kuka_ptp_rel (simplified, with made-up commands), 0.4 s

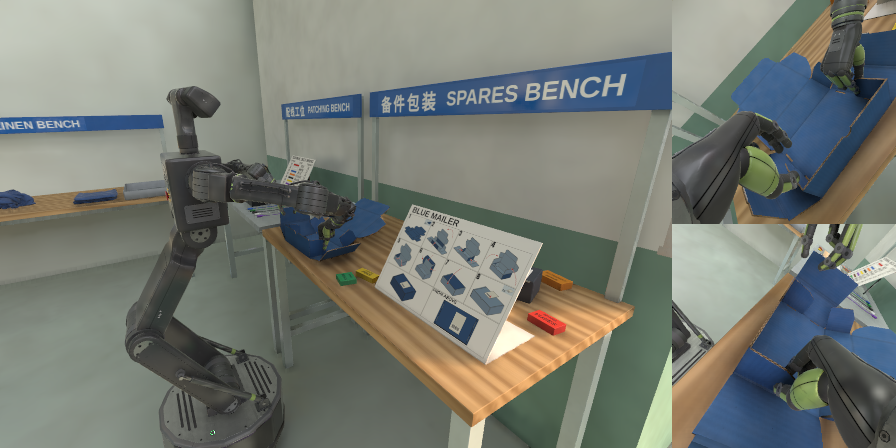R joints 81 44 -102 84 127 -55 -66, 460 -142 37, -12 5 -99, -1 100 5, 0, tips 15 40 124, 17 51 126, 6 45 63, -10 43 56, -22 42 51. L joints 75 45 -82 136 41 -79 70, 405 76 147, 10 -5 -99, -92 37 -11, 33, tips 15 -23 125, 23 -71 126, 6 -71 125, -10 -40 66, -22 -39 60. Torso joints 453. Base. Camera -119 -1263 543, 47 83 -31, 86 -50 -3

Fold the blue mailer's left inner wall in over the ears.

R: PTP_REL {A1 0.01, A2 0.02, A3 -0.01, A4 0.05, A5 -0.02, A6 0.02, A7 0.02}
L: PTP_REL {A1 -2.98, A2 -15.56, A3 -2.49, A4 -4.74, A5 -6.19, A6 -19.55, A7 17.83}
L: GRIP(32.6)
